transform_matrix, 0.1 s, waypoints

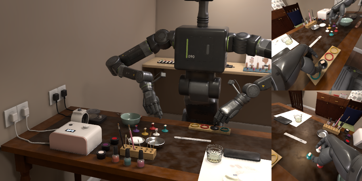R 392 -127 88, -8 45 -89, 98 17 0, 18, tips 15 23 124, 15 70 125, 6 43 74, -10 40 66, -21 39 60. L 302 153 60, -22 -40 -89, -87 49 0, 20, tips 15 -22 124, 15 -70 126, 7 -43 72, -10 -41 62, -21 -39 58. Base. Camera 1889 291 662, -90 -33 -28, -35 94 0
right matrix: -0.156 0.985 -0.076 0.392 0.878 0.174 0.446 -0.127 0.452 0.002 -0.892 0.088; gripper: 0.018; thumb: 0.015 0.023 0.124; index: 0.015 0.070 0.125; middle: 0.006 0.043 0.074; ring: -0.010 0.040 0.066; little: -0.021 0.039 0.060
left matrix: -0.436 -0.872 -0.222 0.302 -0.774 0.489 -0.402 0.153 0.459 -0.004 -0.888 0.060; gripper: 0.020; thumb: 0.015 -0.022 0.124; index: 0.015 -0.070 0.126; middle: 0.007 -0.043 0.072; ring: -0.010 -0.041 0.062; little: -0.021 -0.039 0.058
base: 0.000 0.000 0.000

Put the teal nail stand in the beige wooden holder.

right matrix: -0.155 0.985 -0.077 0.392 0.878 0.173 0.446 -0.126 0.452 0.001 -0.892 0.081; thumb: 0.015 0.023 0.125; index: 0.016 0.070 0.125; middle: 0.006 0.043 0.075; ring: -0.010 0.040 0.065; little: -0.020 0.039 0.060
left matrix: -0.442 -0.869 -0.222 0.333 -0.776 0.495 -0.392 0.161 0.451 -0.001 -0.893 0.087; gripper: 0.019; thumb: 0.015 -0.023 0.124; index: 0.015 -0.071 0.126; middle: 0.006 -0.044 0.073; little: -0.021 -0.039 0.059
